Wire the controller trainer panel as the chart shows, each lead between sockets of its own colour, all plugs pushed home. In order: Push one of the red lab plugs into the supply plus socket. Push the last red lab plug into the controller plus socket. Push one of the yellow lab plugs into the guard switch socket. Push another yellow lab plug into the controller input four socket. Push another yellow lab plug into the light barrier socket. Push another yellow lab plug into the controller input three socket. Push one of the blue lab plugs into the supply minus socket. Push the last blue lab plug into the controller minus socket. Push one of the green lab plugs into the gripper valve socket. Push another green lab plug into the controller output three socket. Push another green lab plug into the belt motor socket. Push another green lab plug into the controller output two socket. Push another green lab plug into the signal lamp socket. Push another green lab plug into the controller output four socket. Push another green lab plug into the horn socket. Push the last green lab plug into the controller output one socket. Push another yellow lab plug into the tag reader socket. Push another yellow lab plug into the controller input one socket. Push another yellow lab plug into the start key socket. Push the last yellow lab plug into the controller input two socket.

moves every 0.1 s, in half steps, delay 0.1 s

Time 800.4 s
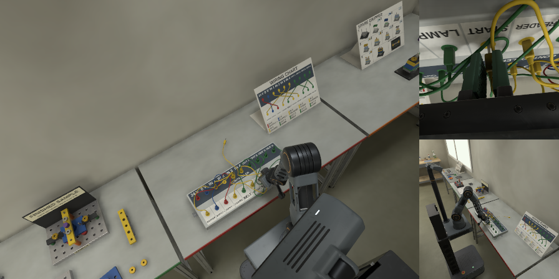C554 R531803401469587539422500437012e550680354

hold
hold
R498510500
R498518500
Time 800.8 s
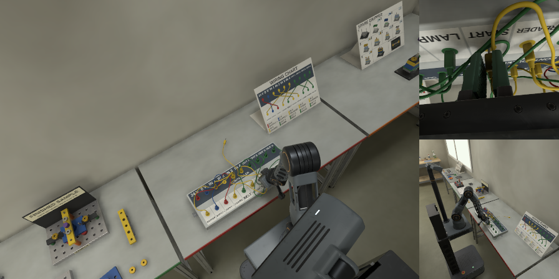C554 R531804401469587538422500437012e550680354

R498522500
R498522500
R498518500
hold
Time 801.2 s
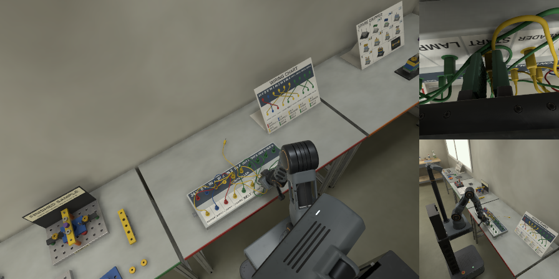C554 R531806401468586539422500437012e550682357

hold
R498500502500500500500
hold
hold
hold
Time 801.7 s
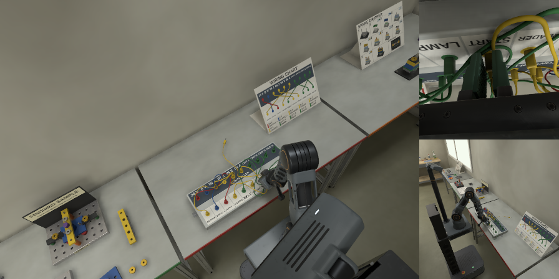C554 R531806401469586539422500437012e550682357

R500500500500500500500
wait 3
R500500500500500500514
R500500500500500500512
hold
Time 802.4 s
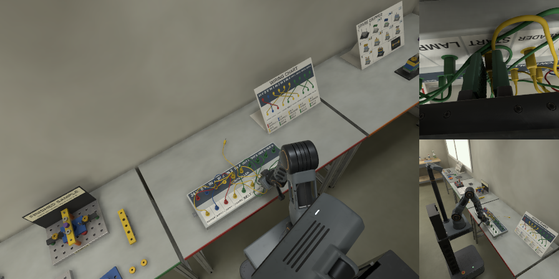C554 R531806401469586539422500437012e550682357

hold
hold
hold
R500500502500500500508
